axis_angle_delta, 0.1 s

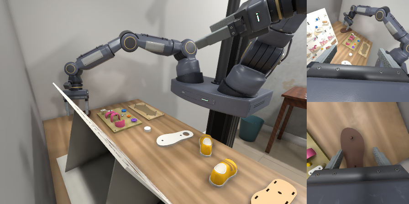R 666 -353 826, 11 23 -97, 90 -43 0, 79. L 414 198 1196, 20 -90 -40, -88 -34 34, 110. Base. Camera 767 447 1173, -55 -75 -37, -81 59 2

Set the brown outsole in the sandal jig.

right position: -0.5 -0.6 0.1; rotation: -0.89 0.45 0.00 6.8
left position: 0.0 0.0 0.0
base: 0.0 0.0 0.0
